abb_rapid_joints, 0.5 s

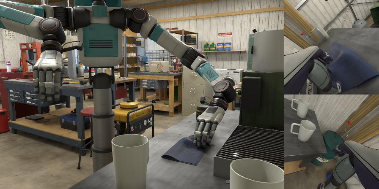R joints 91 49 -109 115 -137 63 -97, 516 -153 222, 0 0 -100, 100 0 0, 93, tips 15 -10 122, 21 103 119, 4 105 123, -13 105 119, -28 101 98. L joints 26 51 -42 66 113 -48 -82, 497 337 24, 11 -15 -98, -55 81 -19, 67, tips 14 -8 122, 21 -89 123, 4 -90 123, -13 -89 120, -28 -89 104. Torso joints 603. Camera 1222 -47 331, -96 21 -16, 21 98 -1
T_ROB_R: MoveAbsJ [90.6,48.8,-109.2,115.4,-136.8,63.0,-97.2], vmax, fine, tool0;
T_ROB_R: g_MoveTo 93.1;
T_ROB_R: Set_thumb [14.9,-9.7,122.0];
T_ROB_R: Set_index [21.3,103.4,119.1];
T_ROB_R: Set_middle [4.0,105.1,122.9];
T_ROB_R: Set_ring [-12.5,105.4,119.5];
T_ROB_R: Set_little [-28.4,101.5,98.4];
T_ROB_L: MoveAbsJ [25.8,51.5,-41.8,65.7,113.2,-47.9,-81.8], vmax, fine, tool0;
T_ROB_L: g_MoveTo 66.7;
T_ROB_L: Set_thumb [14.3,-7.8,121.8];
T_ROB_L: Set_index [21.0,-89.0,122.8];
T_ROB_L: Set_middle [4.1,-89.9,123.3];
T_ROB_L: Set_ring [-12.6,-89.4,119.9];
T_ROB_L: Set_little [-28.1,-89.4,104.2];
Set_torso [602.8];

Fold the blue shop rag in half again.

T_ROB_R: MoveAbsJ [90.6,48.8,-109.3,115.3,-136.9,63.0,-97.1], vmax, fine, tool0;
T_ROB_L: MoveAbsJ [17.9,56.6,-40.6,74.0,117.1,-35.0,-75.9], vmax, fine, tool0;
T_ROB_L: g_MoveTo 72.9;
T_ROB_L: Set_thumb [15.1,-2.5,121.7];
T_ROB_L: Set_index [21.1,-89.6,123.1];
T_ROB_L: Set_middle [4.0,-89.7,123.3];
T_ROB_L: Set_ring [-12.5,-90.3,119.8];
T_ROB_L: Set_little [-28.0,-90.0,103.5];
